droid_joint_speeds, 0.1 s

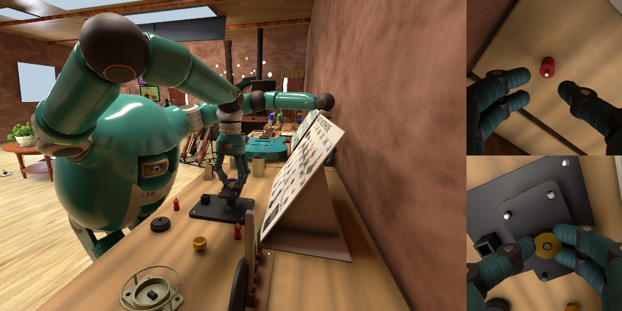R joints 147 43 -97 108 115 -73 94, 412 20 85, 0 0 -100, 100 -8 0, 14, tips 0 -15 144, 12 16 145, -12 16 145. L joints 119 83 -88 71 -80 86 -114, 604 446 69, 5 6 -100, -63 -78 -7, 24, tips 0 21 146, 12 -20 147, -12 -21 146. Torso joints 337. Base. Camera 710 -504 328, -47 85 -26, 88 48 -1

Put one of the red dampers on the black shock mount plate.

[0.26, -0.03, -0.28, -0.03, 0.25, 0.18, 1.36, 1.00, 0.000, 0.000, 0.000, 0.000, 0.000, 0.000, 0.000, 0.000, 0.000, 0.03, 0.02, 0.01, 0.02, 0.00, 0.03, 0.00, 0.80, 0.000, 0.000, 0.000, 0.000, 0.000, 0.000, 0.000, 0.000, 0.000, -0.011, 0.000, 0.000, 0.00]
